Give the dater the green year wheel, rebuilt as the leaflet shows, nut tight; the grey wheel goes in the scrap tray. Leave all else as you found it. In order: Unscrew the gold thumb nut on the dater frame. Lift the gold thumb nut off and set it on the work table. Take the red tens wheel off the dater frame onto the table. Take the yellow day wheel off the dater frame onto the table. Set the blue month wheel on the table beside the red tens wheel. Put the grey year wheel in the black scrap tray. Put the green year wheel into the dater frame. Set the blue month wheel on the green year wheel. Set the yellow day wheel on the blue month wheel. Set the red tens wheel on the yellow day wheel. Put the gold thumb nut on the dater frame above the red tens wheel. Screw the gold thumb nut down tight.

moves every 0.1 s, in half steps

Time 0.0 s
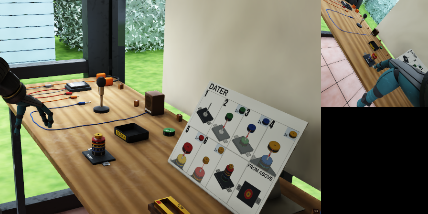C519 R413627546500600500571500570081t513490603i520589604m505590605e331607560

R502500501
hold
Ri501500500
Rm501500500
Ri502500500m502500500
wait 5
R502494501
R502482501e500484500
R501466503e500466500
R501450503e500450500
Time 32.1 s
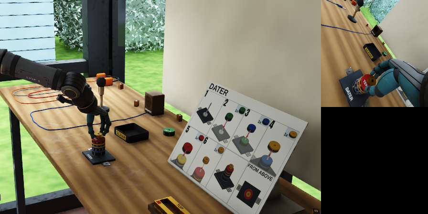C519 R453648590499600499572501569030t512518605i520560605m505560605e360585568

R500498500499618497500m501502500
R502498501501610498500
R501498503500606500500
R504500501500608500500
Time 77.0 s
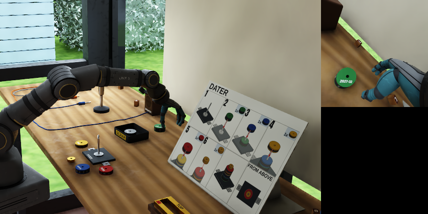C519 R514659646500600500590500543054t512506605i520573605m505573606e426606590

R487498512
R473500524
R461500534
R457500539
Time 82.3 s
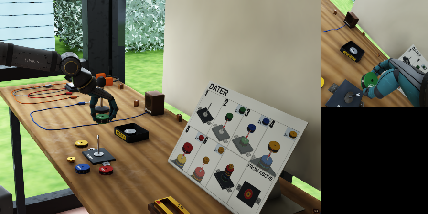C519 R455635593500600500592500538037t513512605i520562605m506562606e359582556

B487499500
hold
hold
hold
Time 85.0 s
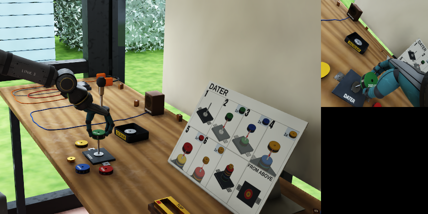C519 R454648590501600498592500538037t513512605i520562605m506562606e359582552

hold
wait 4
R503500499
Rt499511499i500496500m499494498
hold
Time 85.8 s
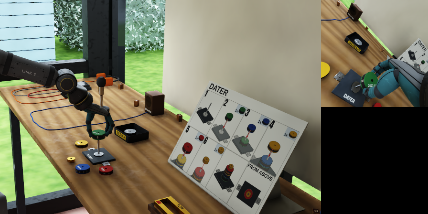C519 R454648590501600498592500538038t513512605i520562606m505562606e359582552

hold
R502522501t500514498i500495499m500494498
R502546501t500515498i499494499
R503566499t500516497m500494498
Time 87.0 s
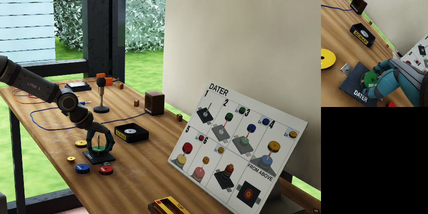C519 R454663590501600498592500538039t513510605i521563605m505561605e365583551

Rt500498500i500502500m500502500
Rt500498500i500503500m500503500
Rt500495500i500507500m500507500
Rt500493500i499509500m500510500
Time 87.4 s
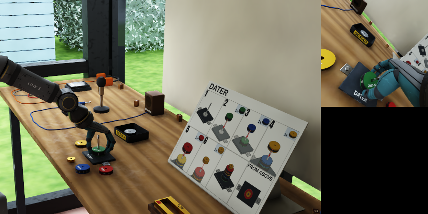C519 R454663590501600498592500538048t513507605i521568605m505567605e365583551

Rt500497500
hold
R502488501
R502466501t500501500
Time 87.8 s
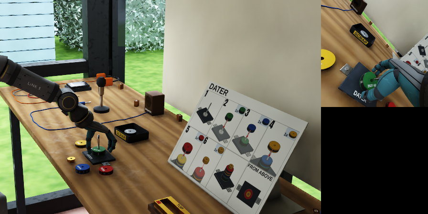C519 R454662590501600498592500538056t513505605i520573605m505573605e365583551

R502438501
R500412500
R496404483
R486410455
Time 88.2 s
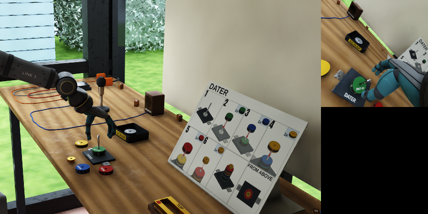C519 R454648589501600498592500538055t513505605i520573605m505573605e360582552

R474434425
R463464403502500501500
R462502396
R465536404
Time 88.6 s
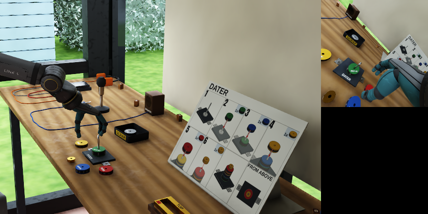C519 R448643573501600500592499538055t513505605i520573605m505573605e348581554

R474562425
R483576450499502502500
R493574474
R498566488
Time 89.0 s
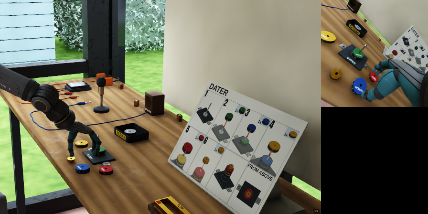C519 R445655564501600500593500538055t513505605i520573605m505573605e347581553

R499546497
R500526500
hold
hold
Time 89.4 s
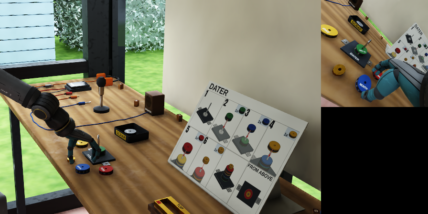C519 R445659564500600499593500538055t513505605i520573605m505573605e350581552

hold
R501514503502500501500
R501530503t500502500i500497500m501497500
R501538503t500504500i500495500m501495500
R499534502t500505500i500495500m500495500
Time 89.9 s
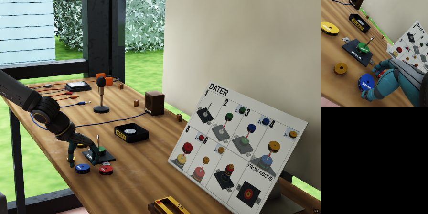C519 R445663564500600500593500538051t513507605i520571605m506570605e352581552

R502522501t500504500i500495500m500495500
Rt500504500i500495500m500495500
Rt500504500i500495500m500495500
Rt500504500i500495500m500495500
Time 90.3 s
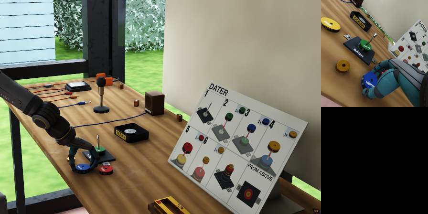C519 R445666564500600500593500538040t513512605i520565605m506564605e353581551

Rt500504500i500495500m500495500
Rt500502500i500499500m500499500
Rt500508499i499498499m500498499
Rt501513498i499496499m500496499
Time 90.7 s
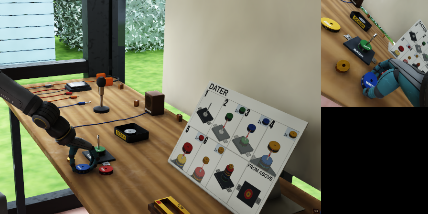C519 R445666564500600500593500538038t513513605i520563605m506563605e353581551

Rt501515497i499494499m500495498
R500496500t501515498i499492499m500493498
R500478500t501514498
R502456501i499491499
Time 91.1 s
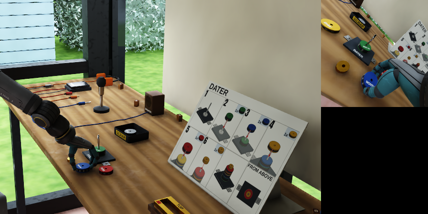C519 R445664564500600500593500538036t513514604i520563605m506562605e352581551

R503430503
R505410509
R507398520e472502517
R512396535e483502517
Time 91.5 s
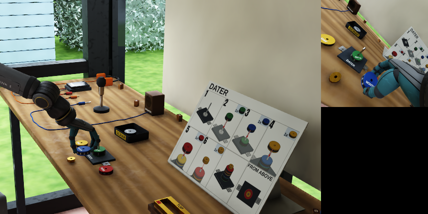C519 R445649566500600500593500538036t513514605i520563606m506562605e347581553

R522414558
R528436580
R533468591
R533492591
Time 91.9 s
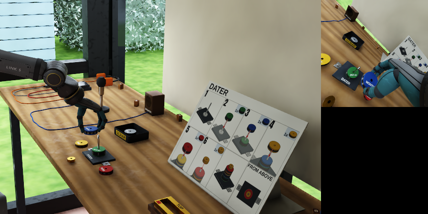C519 R450639579500600500593500538036t513514605i520563606m506562605e349581554

R528512580
R522524565
R513530542
R507530520
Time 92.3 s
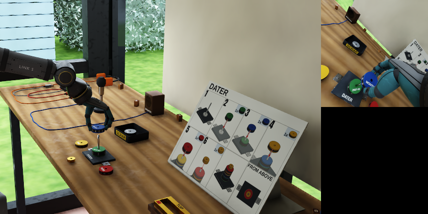C519 R454643590500600500593500537036t513514605i520563606m506562605e357582553

R503522508
hold
hold
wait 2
R501502498
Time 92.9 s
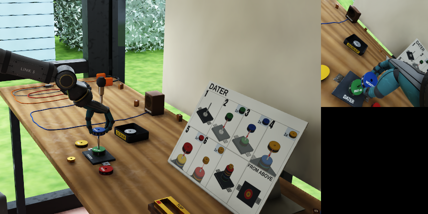C519 R454645590500600500593500538036t513514605i520563606m506562605e358582553

R501504498
R501508498
R501510498
R503512499
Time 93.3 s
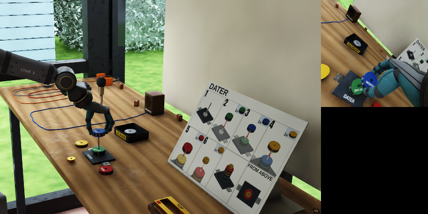C519 R454646590500600500593500538036t513514605i520563606m506562605e358582553

R502512501
R502510501
hold
hold
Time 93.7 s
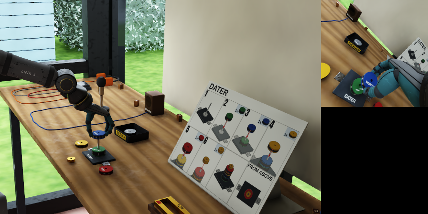C519 R454648590500600500593500538036t513513605i520562606m506562605e359582552

hold
R500516500
R502534501
R502548501
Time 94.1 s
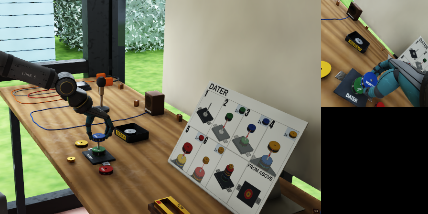C519 R454651590500600500593500538036t513513605i520562606m506562605e359582552

R502548501
R502540501
R502530501
R502518501
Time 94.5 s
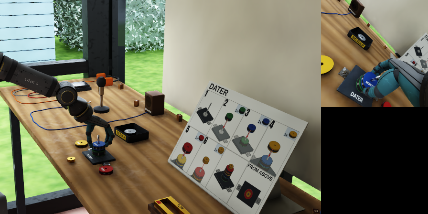C519 R454658590500600500593500538036t513513605i520562606m506562605e362582552

Rt500511498i500495499m499495499
Rt500504500i500498500m500498500
Rt500499500i500501500m500501500
Rt500499500i500502500m500502500
Rt500499500i500502500m500502500
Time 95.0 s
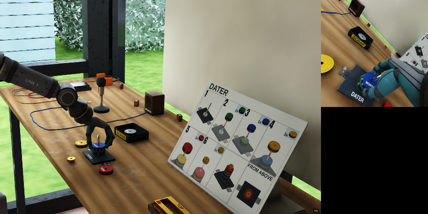C519 R454659590500600500593500538040t513511605i520563606m505563605e363582552

Rt500498500i500503500m500503500
Rt500495500i500507500m500506500
Rt500493500i500509500m500509500
Rt500496500
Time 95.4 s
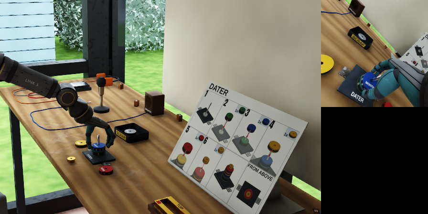C519 R454659590500600500593500538050t513507605i520570606m505569605e363582552

Ri500503500
R500490500
R500468500
R499442502
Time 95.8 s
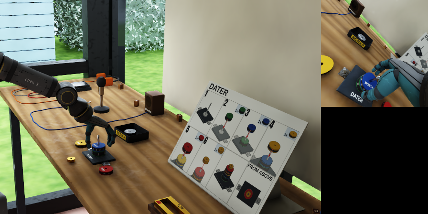C519 R454658590500600500593500538056t512505605i520573606m505573605e362582552

R498418506
R483416521
R462432547
R439460571
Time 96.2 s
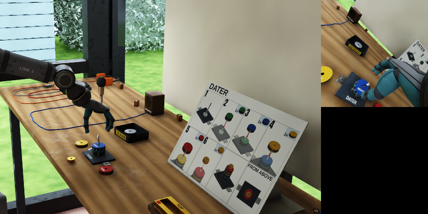C519 R451644593500600500593500537056t512505605i520573606m505573605e356582553

R427486585
R431516582
R439544572
R458564552
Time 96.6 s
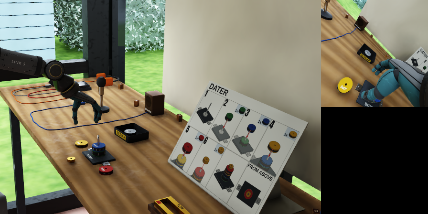C519 R440644607500600500593500537056t512505605i520573606m505573605e350581556

R471574534
R486572518
R494562509
R499544502
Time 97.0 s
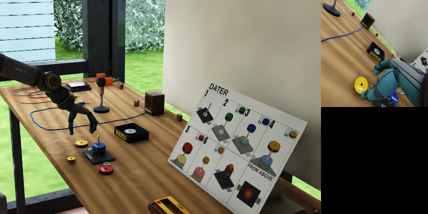C519 R436656612500600500593500537056t512505605i520573606m505573605e354581556

hold
R500508500500498500500
hold
R502500501
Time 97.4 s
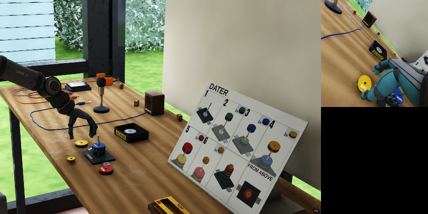C519 R435659612500600500592500538056t512505605i520573606m505573605e355582555

hold
R503508499
R500524500
R500536500t500504500i500496500m500495500
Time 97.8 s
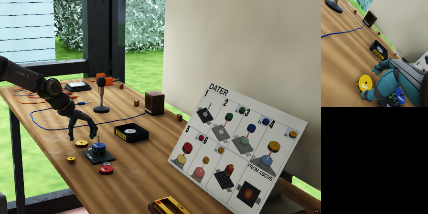C519 R436662612500600500592500538055t512505605i520573606m505573605e356582555

R500538500
R502528501t500504500m500495500
Rt500504500i500496500m500495500
R502506501t500504500i500496500m500495500
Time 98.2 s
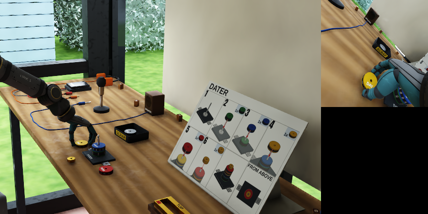C519 R436666612500600500592500538045t513510605i520568606m505566605e359582555

R500502500t500504500i500495500m500495500
Rt500504500i500494500m500495500
Rt500504500i500494500m500498500
Rt500499500i500494500m500501500
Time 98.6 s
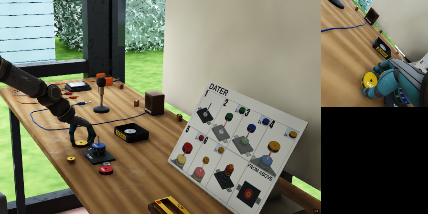C519 R435666612500600500592500538039t513512605i520563606m505563605e359582555

Rt500504499i499498499m500498499
Rt501510499i499496499m500495499
Rt501512499m500495499
R502488501t501508499i500497499m500497499
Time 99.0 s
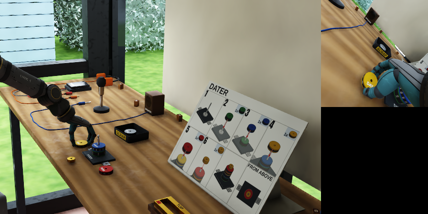C519 R435666612500600500592500538037t513513605i520562606m505562605e359582555

R503468499t501508499i500496499
R503442497t501510499i499495499m500496499
R504418495
R511402489e451498510
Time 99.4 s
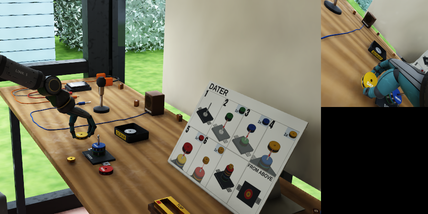C519 R436656611500600500592500538037t513513605i520563605m505562605e354582555

R519392480m500495499
R535404462499500502500t500510498i500494499
R551424443t500511498
R563454428
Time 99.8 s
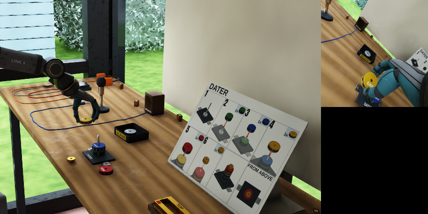C519 R442641604500600500592500538037t513513604i520563605m505562605e350581556

R568480422
R561502428t501512498m500494498
R552520439t501513498i499493499
R537528457
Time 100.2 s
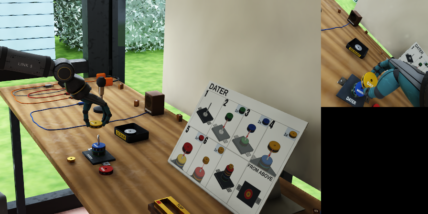C519 R452641592499600500592501538036t512513604i520562605m505562605e356581554

R522534477
R508528490
hold
hold
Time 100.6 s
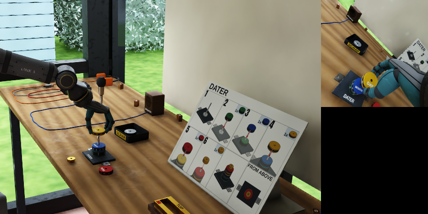C519 R454645590500600500592500538036t512513604i520562605m505562605e358582553

R502502501
hold
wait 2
R501502498
R501504498
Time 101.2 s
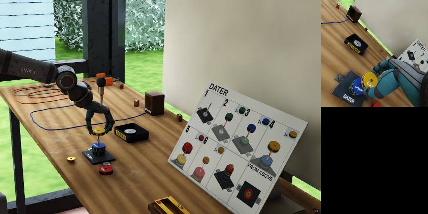C519 R454645590500600500592500538036t512513604i520562605m505562605e359582552

R501508498
R503512499
R502514501
R502512501
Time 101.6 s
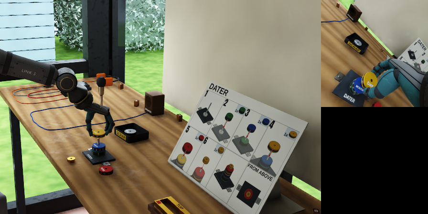C519 R454647590500600500592500538036t513513604i520562605m505562605e359582552

hold
hold
hold
R500518500
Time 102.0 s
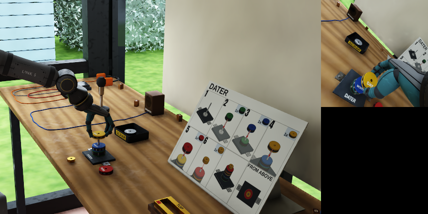C519 R454648590500600500592500538036t513513604i520562605m505562605e359582552

R502534501
R502544501
R502538501
R501524498
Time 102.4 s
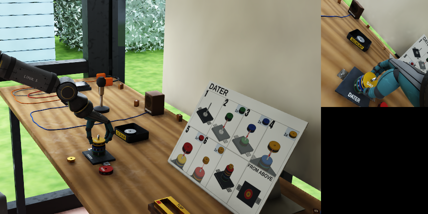C519 R454655590500600500592500538036t513513604i520562605m505562605e361582552

Rt501510499i499495499m500496499
R503502499t500503500i500498500m500498500
Rt500499500i500501500m500501500
Rt500499500i500501500
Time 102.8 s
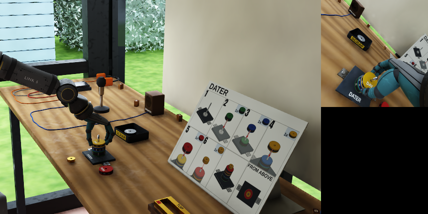C519 R454656590500600500592500538039t513511605i521563605m505562605e362582552

Rt500499500i500502500m500502500
Rt500498500i500503500m500503500
Rt500495500i500507500m500507500
Rt500493500i500509500m500509500
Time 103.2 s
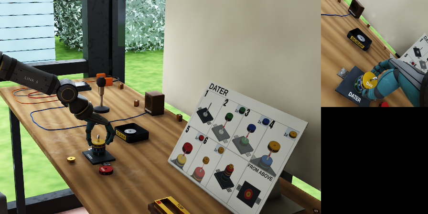C519 R454655590500600500592500538047t513508605i521568605m506567605e362582552

Rt500496500
hold
R500484500
R500462500i499500500
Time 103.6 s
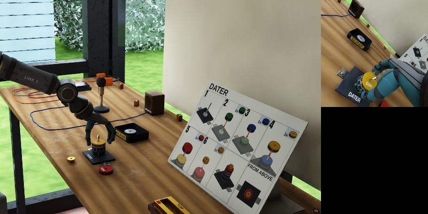C519 R454654590500600500592500538055t513505605i521573605m506573605e362582552

R505436487
R513422467
R526432435
R535456406
